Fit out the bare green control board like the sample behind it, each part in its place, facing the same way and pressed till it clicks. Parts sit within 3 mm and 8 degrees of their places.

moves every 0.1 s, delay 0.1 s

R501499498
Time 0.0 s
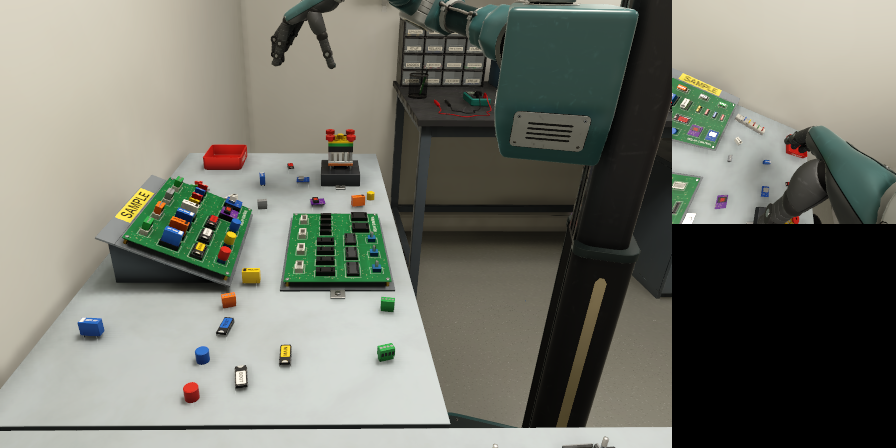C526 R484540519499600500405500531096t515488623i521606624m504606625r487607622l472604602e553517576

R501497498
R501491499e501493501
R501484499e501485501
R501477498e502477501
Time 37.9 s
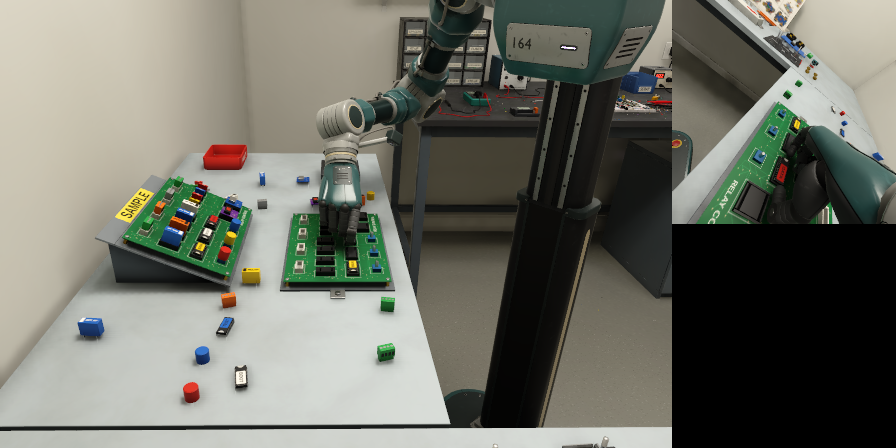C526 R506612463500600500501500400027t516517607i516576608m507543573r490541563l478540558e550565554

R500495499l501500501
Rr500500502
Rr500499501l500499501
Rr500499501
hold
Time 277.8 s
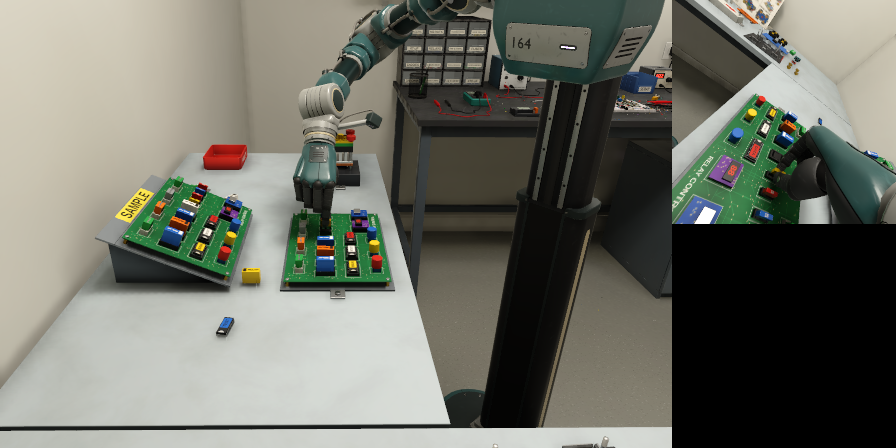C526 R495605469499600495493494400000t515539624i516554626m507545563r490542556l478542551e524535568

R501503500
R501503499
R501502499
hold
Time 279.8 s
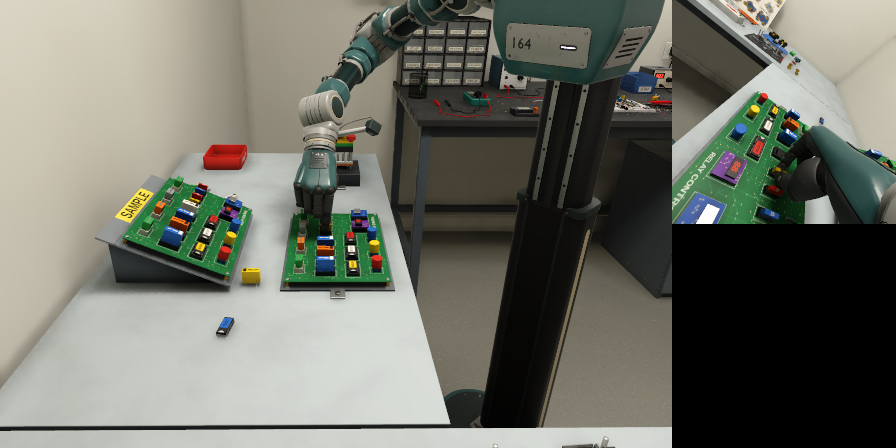C526 R495608470499600493494493400000t514540623i517553625m506545563r490543556l478542551e525536568

hold
Rt505534481i507466479
R501497498t501512496i502487495
Rt500499500i500501500
R501496499i500502500
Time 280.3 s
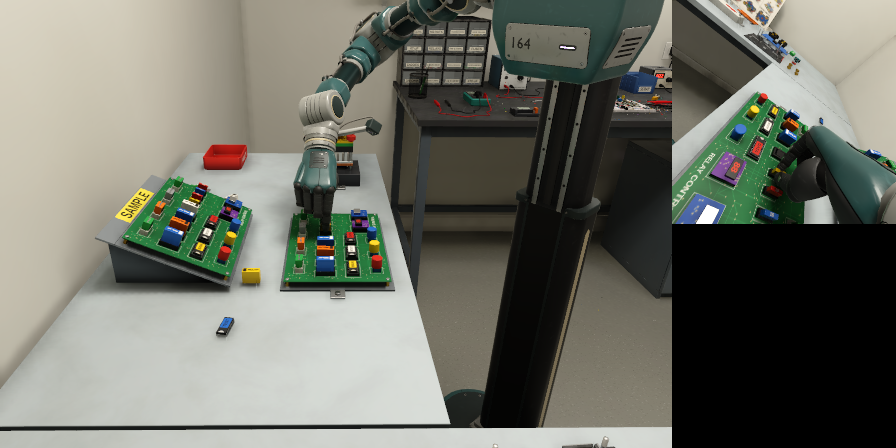C526 R495608469499600493494493400000t514538624i516553625m506545563r490543556l478542551e525535568

R500492499t500500499i500502500
R501488500t500500499i499503500
R498484502501499500500t500498499i499503500
R494482506501496500500t500496500i499503500m500500502r500499502l500499501
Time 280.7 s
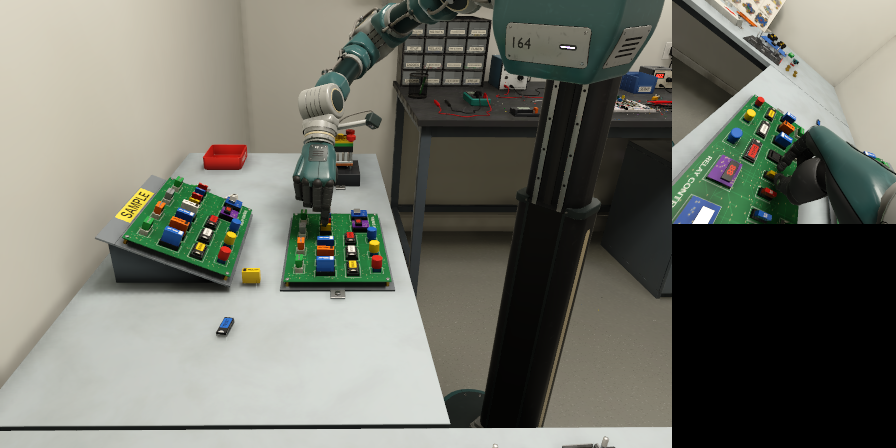C526 R494604469499600493494493400000t514537623i516556625m506545563r490543556l478542551e524534568

R484486514501490500500t501497501i500503500m500500504r500498506l501498505
R473493522501485501500m500499504r500499504l500499503
R464497527502481501500i500502500m500499507l501498503
R459499531502477501500m500500504r500500502l501498503
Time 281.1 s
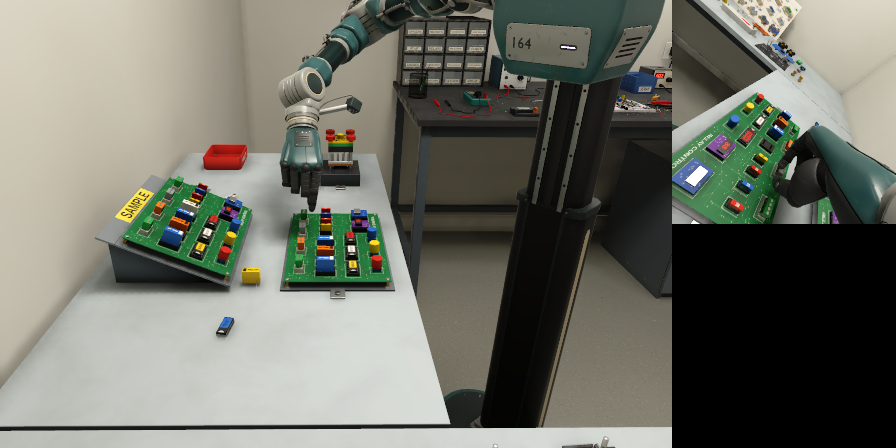C526 R486599476499600495509495401003t515534624i516559625m506544567r490541561l478540555e520525569

R457499532501475501500m500501504
R458499532501475501500m500500502r500500502l500500502
R460499531501477501500m500500502r500500502
R461499530502478501500m500500502r500500502l500500501
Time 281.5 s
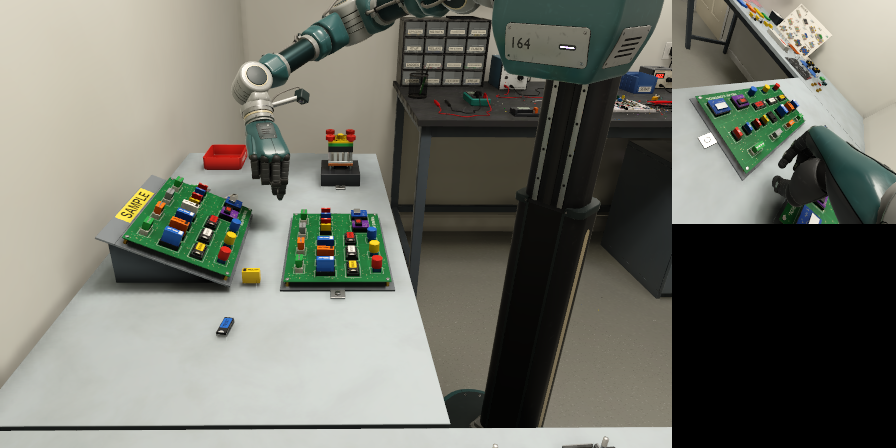C526 R468599490499600496542497409004t515533624i516560625m507544572r490541563l479538558e512524565

R462500530502478501500m500500502l500500501
R462501530502478501500r500499501l500500501
R464505528502479501500r500499501
R467512525502481500500
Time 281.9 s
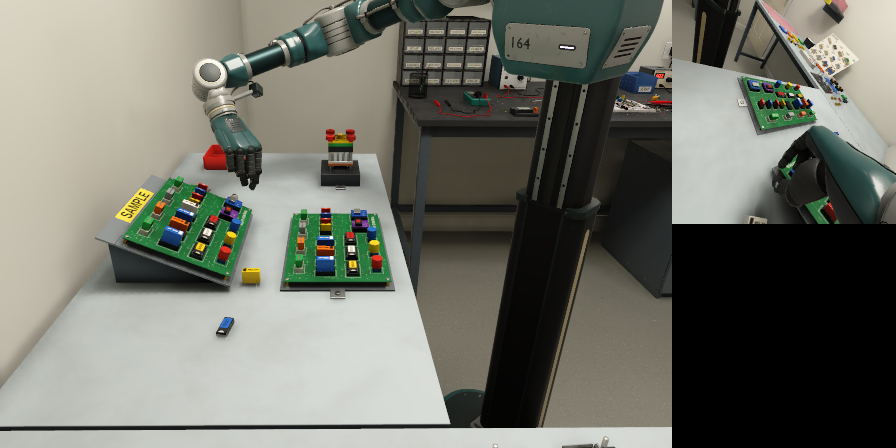C526 R452599503499600498567499426004t515533624i516560625m507544574r490541565l478538559e504529556

R475515519502485500500
R486515511502490500500
R495511505502495501500
hold
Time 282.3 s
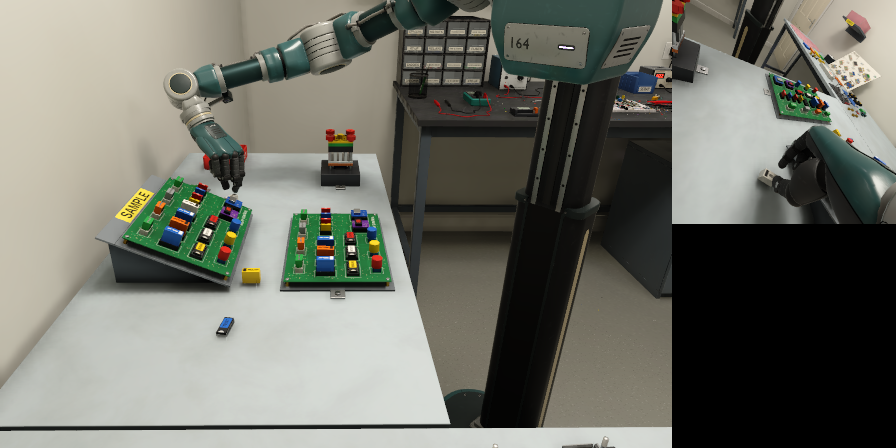C526 R442605510500600499580499440004t515533624i516560625m507544574r490540566l478539559e496537543

hold
R502499500
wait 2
R502500500500499500500t500496500i499504500
R502500500500498500500t500493500i499506500
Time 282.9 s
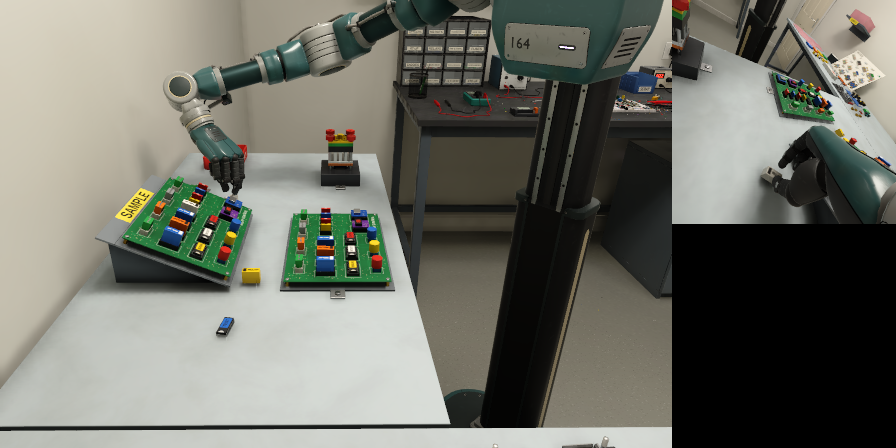C526 R442606510500600500580500440004t515534624i516560625m507544574r490540566l478539559e496538542

R502501500500497500500
R503501500
R503505500
R502508500500499501500
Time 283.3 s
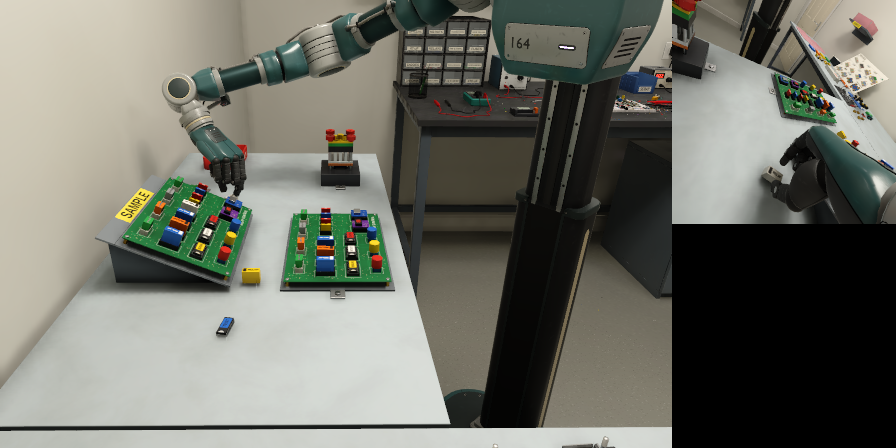C526 R442606510500600500582500443013t515527624i515566625m507544574r490540566l478539559e495538541

R502510500
R502508499
R502506499
R502503500
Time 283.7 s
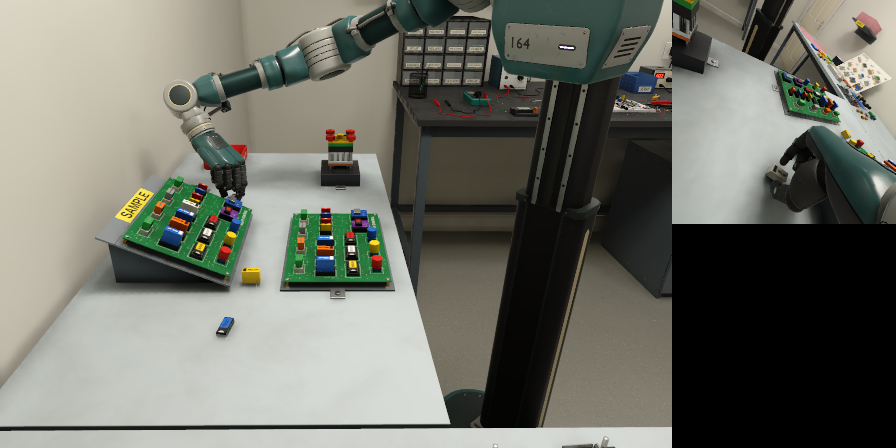C526 R442610510499600500582501443013t515527624i515566625m507544574r490540566l478539559e495540540

hold
hold
hold
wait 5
R503499500t500504500i500497500
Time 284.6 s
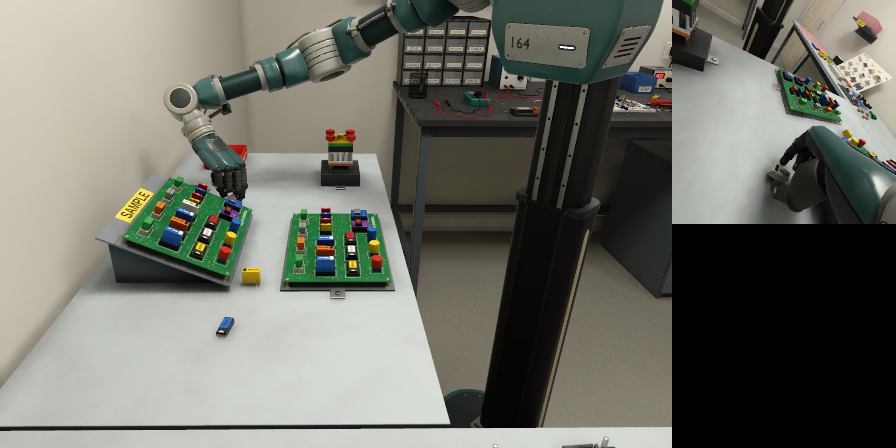C526 R442611510499600500582501443013t515527624i515566625m507544574r490540566l478539559e496540539

hold
Rt500504500i500496500
Rt500503500i500496500
Rt500503500i500496500
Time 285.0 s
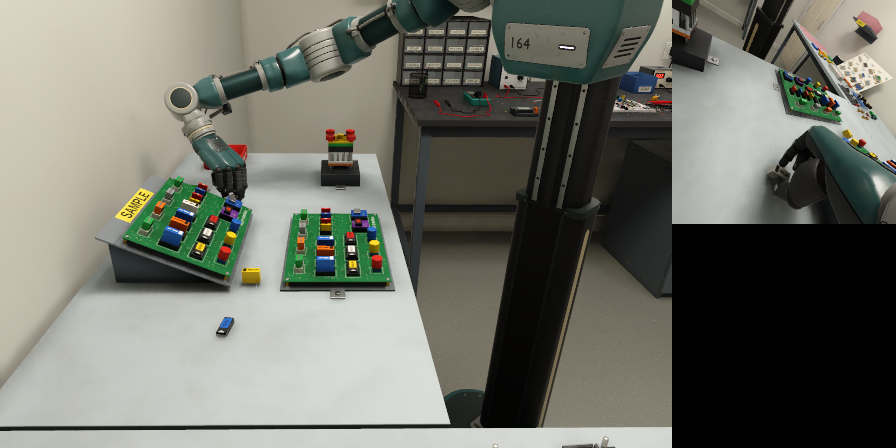C526 R443611510499600500582501443007t515531624i515562625m507544574r490540566l478539559e496540540

Rt500503500i500496500
Rt500503500i501496500
Rt500501500
Rt501504499i501496499m500499499
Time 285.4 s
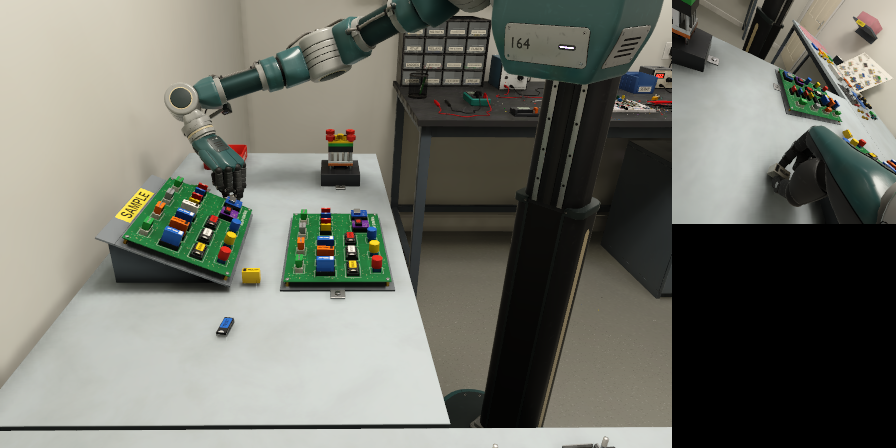C526 R443611510499600500582501443003t515533624i516559626m507544574r490540566l478539559e496540540

Rt501509497i501491497m500500497r500500497l501501498
Rt501514496i502487495m500500497
Rt501513496m500500497r500500497l501501497
R502495500t501513496i502487495m500500497r500500497
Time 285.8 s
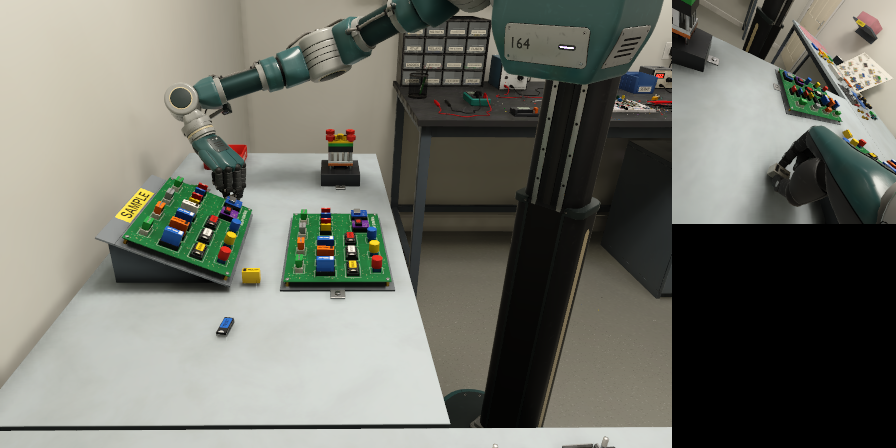C526 R443611510499600500582501443001t515535624i516558625m507544572r490540563l479539557e496540540

R502490500m500500497l500500498
R503483499500501500500m500500497r500500497l500500498
R506476496500503500500m500500497l500500498
R514472489500507500500m500500497r500501497l500501498
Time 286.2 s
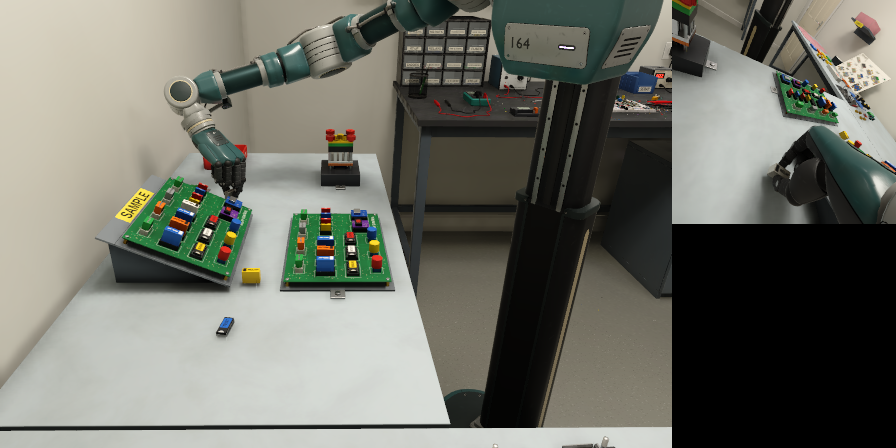C526 R443607510499600500582501443001t515535624i516557625m507544568r490540560l479540554e496539541

R524472480500512500500
R533477471500516500500m500500497r500501498l500501498
R539484465499519500500
R543492461499522500500e515475527
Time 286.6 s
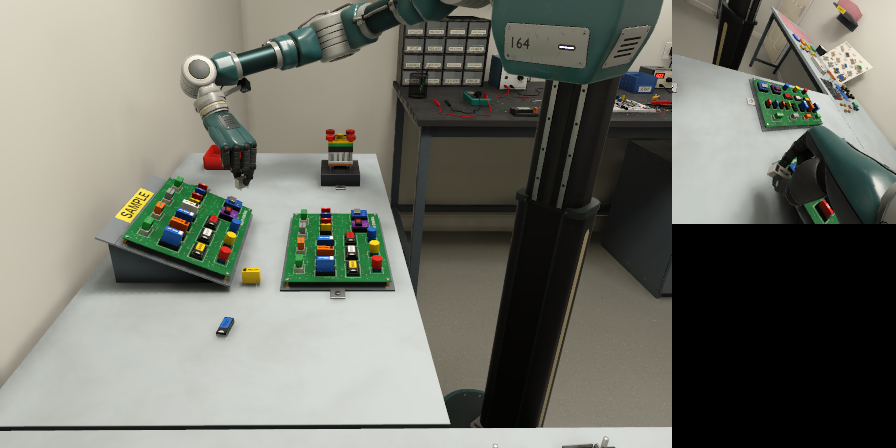C526 R453597501499600501570501429001t515535624i516557625m507544564r490541557l478541552e501532552

R544497460499523499500m500501499r499501499l500501499e512474522
R543499460499523500500e509477516
R543499461499522500500
R543499461500522500500
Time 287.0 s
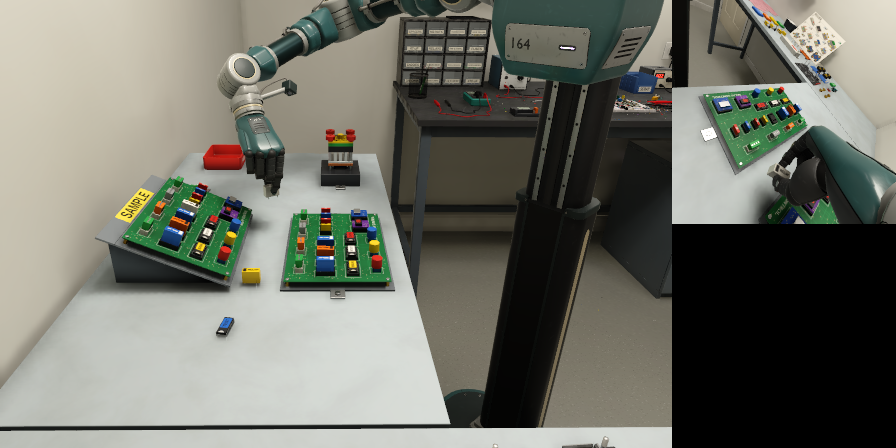C526 R470596484499600501545501411002t515535624i516557625m507545563r490542556l478542551e506522561

R542500460500523500500
R541501461499522501500
R540504463499520500500e501512498
R533508468499517500500
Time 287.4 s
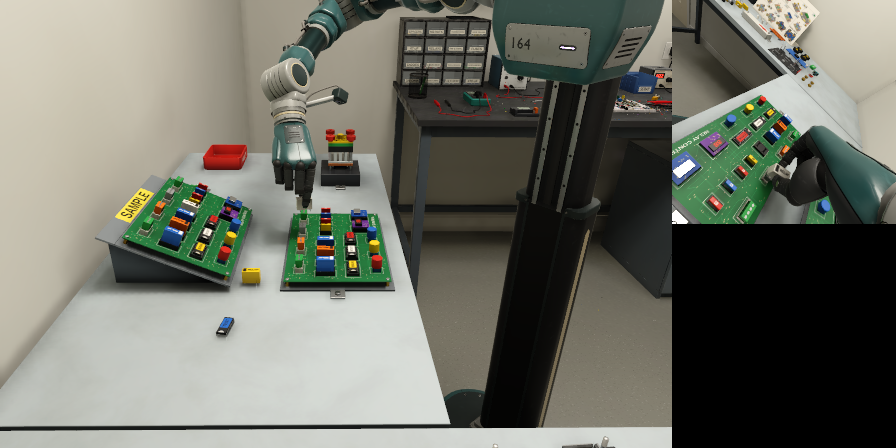C526 R487596469499600501517501401002t515535624i516557625m507545563r490542556l478542551e506516563

R524515476499513500500
R514518486499507500500
R507518494499503500500
R502512498t502514496r500501500
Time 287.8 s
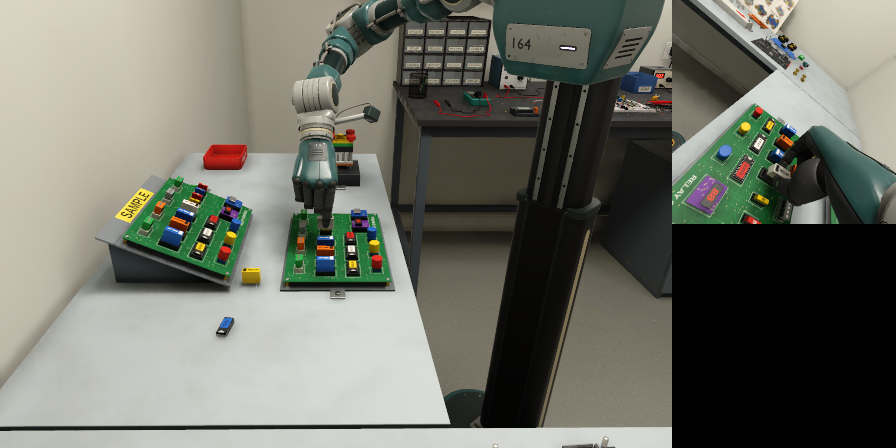C526 R495602460500600500501500400002t515535624i516557625m507545563r490542556l478542551e510531561

R501506500
hold
hold
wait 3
R501500500
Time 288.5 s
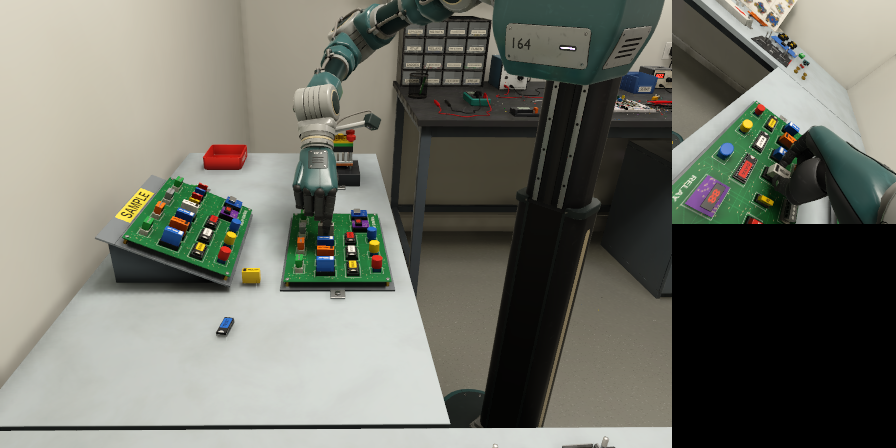C526 R495604460500600500501500400001t515535624i516557625m507545563r490543556l478542551e512534561

R500500500
hold
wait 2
R502500498
R503501498
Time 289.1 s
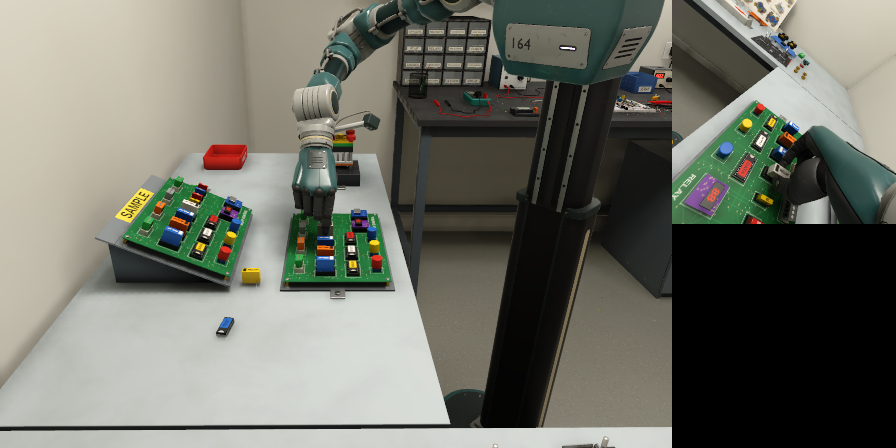C526 R495604461500600500501500400001t515535624i516557625m507545563r490543556l478542551e512534561

R503503498
R502503500
R501503500500501501500
R501502500
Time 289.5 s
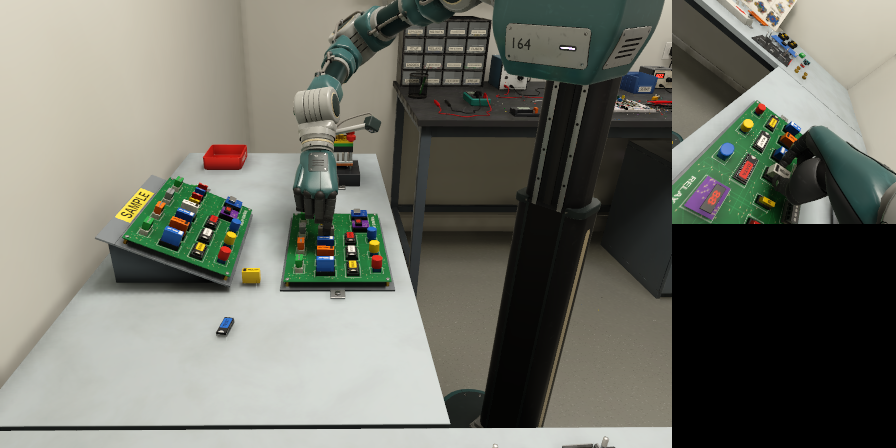C526 R495606460500600500501500400001t515535624i516557625m507545563r490543556l478542551e512535560

R501501500
hold
R501500499
hold
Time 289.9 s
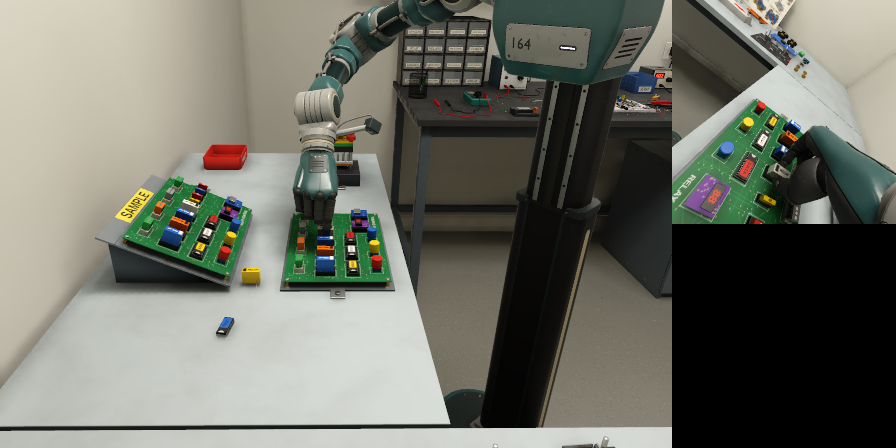C526 R495606460499600500500500400001t515535624i516557625m507545563r490543556l478542551e513536561

Rt502510497i501491497
Rt501504499i501497499
Rt500499500i500501500
Rt500499500i500501500
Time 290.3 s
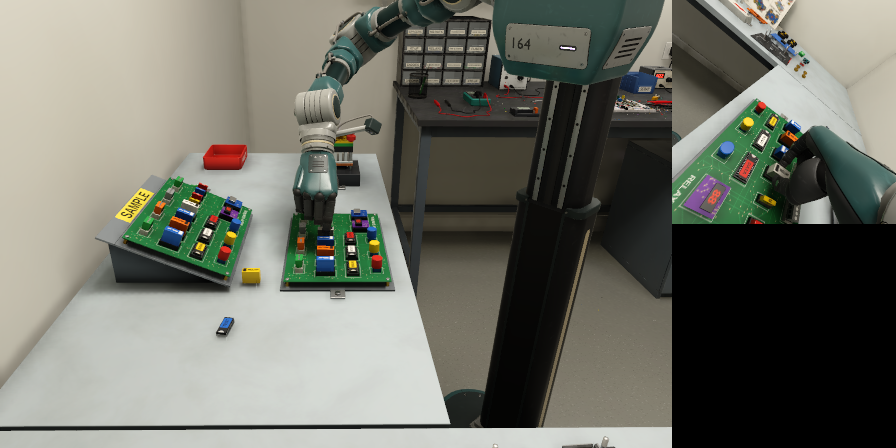C526 R495606460499600500500500400003t515534624i516558625m507545563r490543556l478542551e513536561

Rt500498500i500501500
Rt500498500i500502500
Rt500497500i499503500
Rt500498500m500500501r500500501l500500501
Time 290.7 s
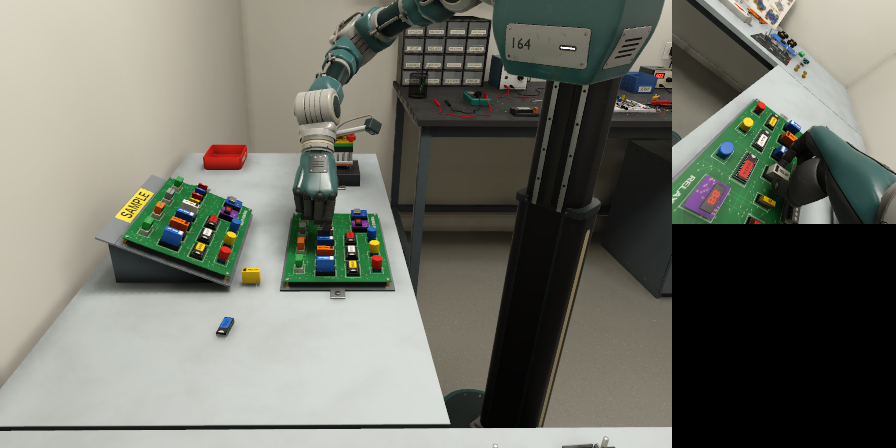C526 R495606460499600500500500400006t515531624i516560625m507545563r490543556l478542551e513536561

Rm500498504r500498503l500498504
Ri500501500m500497505r500497504l500499503
R501499500i500501500m499500505r500497504l501498505
R502495500m499500504r500499505l500500503
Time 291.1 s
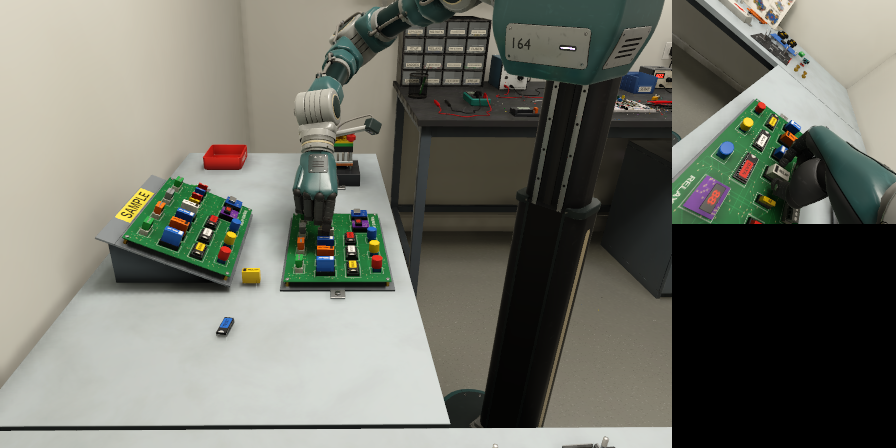C526 R495606460499600499500499400008t515530624i515563625m507543567r490540560l478541554e513536560

R502491500r500500504l500500503
R502488500m500500502r500501503
R501488499m500500502r500500502l501500501
R501492499m500500502r500500502l501500501
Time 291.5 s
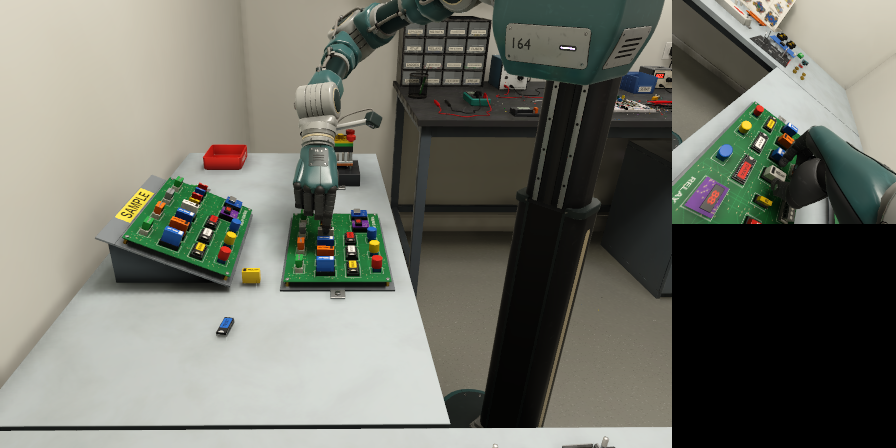C526 R495603460499600499500499400008t515530624i515564626m506543571r490540565l478540558e512533561

Rm500500502
Rm500500502l500499501
hold
Rt500503500i500497500m500501501
Rt500505500i500495500m500501501
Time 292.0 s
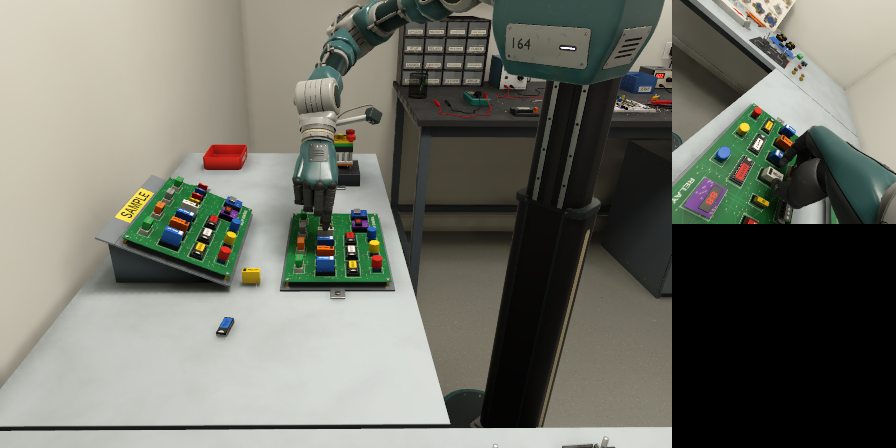C526 R495601460499600499500500400008t515530624i515564626m506543573r490540566l478539559e511532561

Rt500505500i500495500
Rt500505500i501494500
Rt500505500i501494500
Rt500505500i501494500
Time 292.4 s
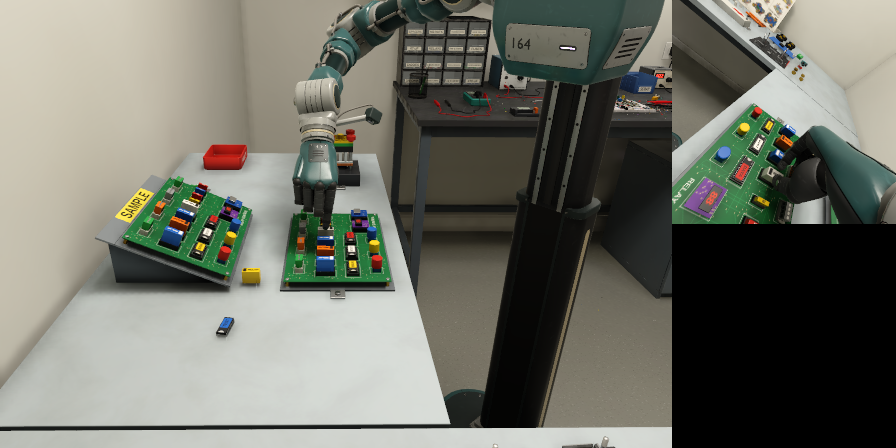C526 R495601460499600500500500400000t515536625i516557626m506544574r490540566l478539559e511532561

Rt500505500i501495500
Rt500505500i500496499
Rt500508498i501491497m500500499r500500499l501500500
R501502499t501510496i502490496m500500497r500500497l501501497
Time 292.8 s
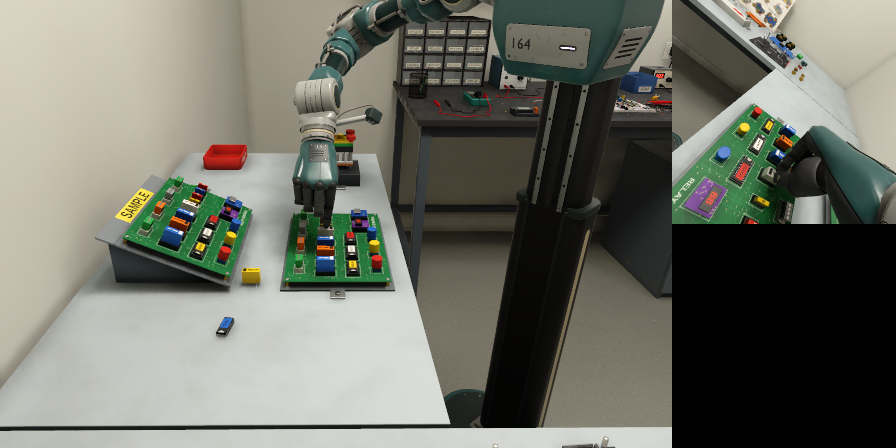C526 R495601460499600499500499400000t515540625i517551626m506544574r490540566l478539559e511532561

R501505499t500504499i500499500
R501507499t500504499i499501500r500501498l500500499
R501508500t500503499i499502500m500500501r500501501l500499501
R501510500t501513496i502490496m500500501r500500501
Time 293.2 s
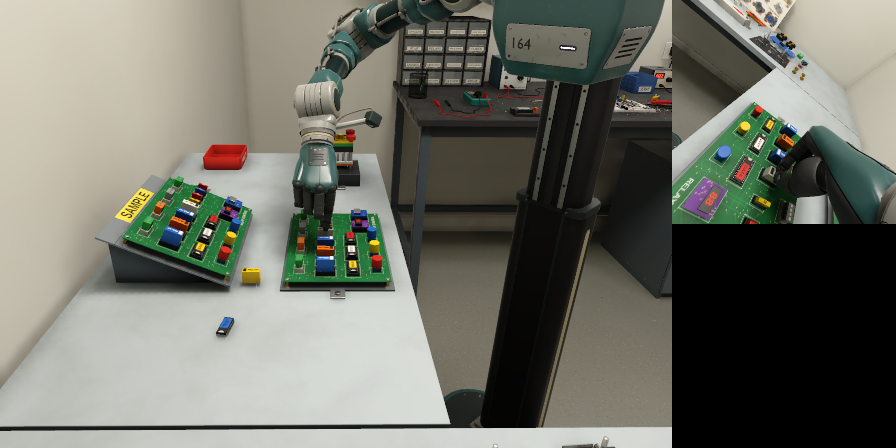C526 R495603460499600499500499400000t515540625i517552626m506544571r490540563l479540557e512533561

R501513500t503523491i504480491m500500498r500500499l500500499
R501515500501500499500t504531485i506471485m500500497r500500497l501501498
R501517500t504531486i506470484m500500497l501501498
Rm500500497r500500497l501501498
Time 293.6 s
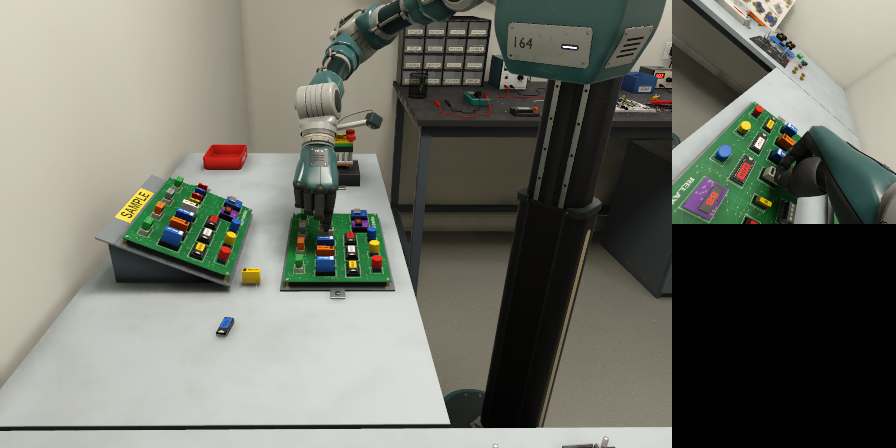C526 R495603460498600499500499400000t514541625i517550625m506544570r490540562l479540556e512534561

Rm500500497r500500497l500500498
R501512500m500500497l500500498
R501507500m500500497r500501497l500500498
R501503500m500500497l500501498
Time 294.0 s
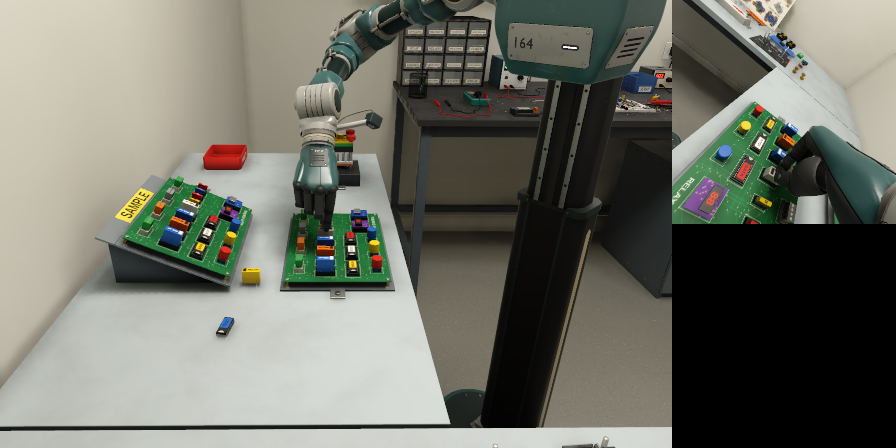C526 R495603460499600499500499400000t514541625i517550625m506544566r490540559l479540553e512535560

R501501500m500501498
Rm500501498r500501499l500501499
R501501499
Rr499501499
Rr499501499
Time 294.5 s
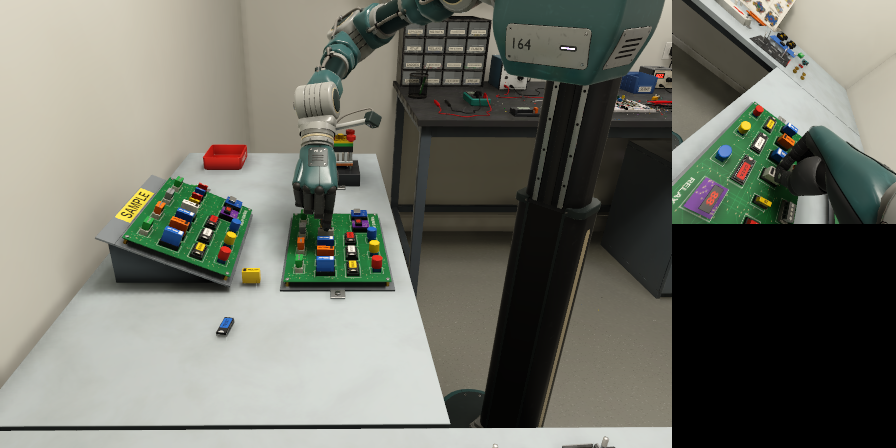C526 R495603460499600500500500400000t514541625i517550625m506545563r490542557l478542551e511533561

R501500499t504530486
R501498499t503520491i503481491m500499503r500500501l501499501
R501494499t502502497i500500498m500499506r500499504l501498505
R501490499t501488499i498514500m500499510r500499506l500499505
R501488500t501487500i497515500m500499508r500499504l500499503
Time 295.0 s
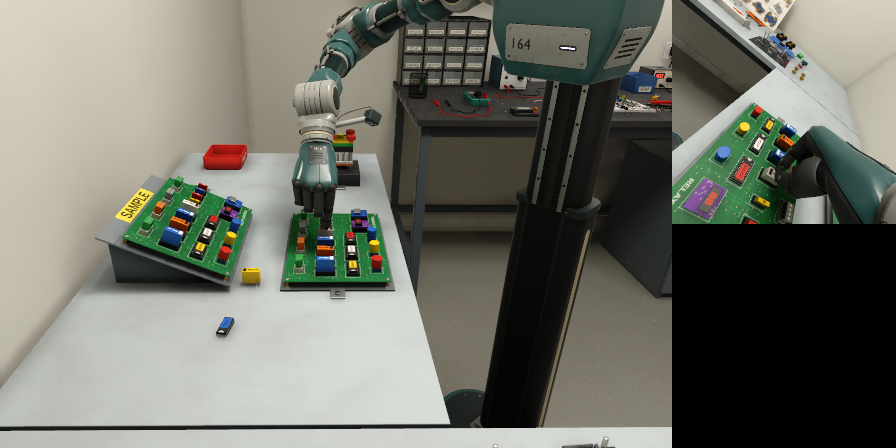C526 R495602460499600500500500400000t514540624i517552625m506544567r490542559l479540554e511533561

R502490500i498512501m500500502l500500502
R502493500m500500502r500500502l500500502
R501496499r500500502
Rr500500502l500500502
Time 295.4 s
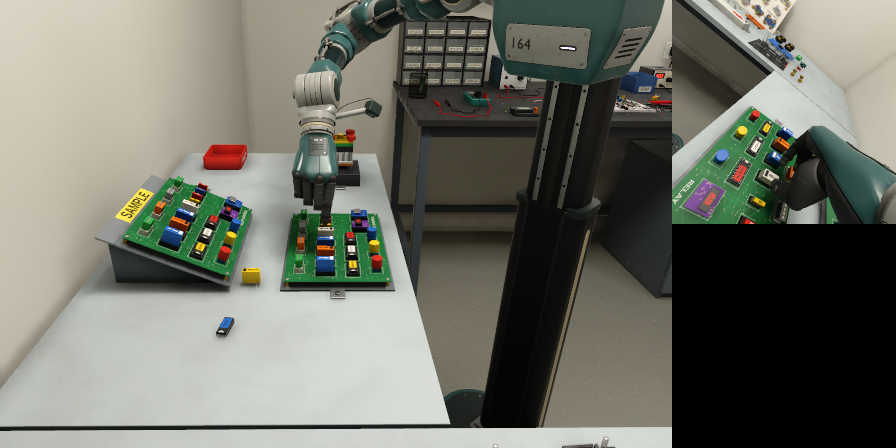C526 R495598460499600500500500400010t515529624i515565625m506543573r490541563l478540558e510529561

Rr500500502l501500501
hold
Rt500497500i500503500r500499501l501499501
R502496500t500496500i500504500r500499501
R502491500
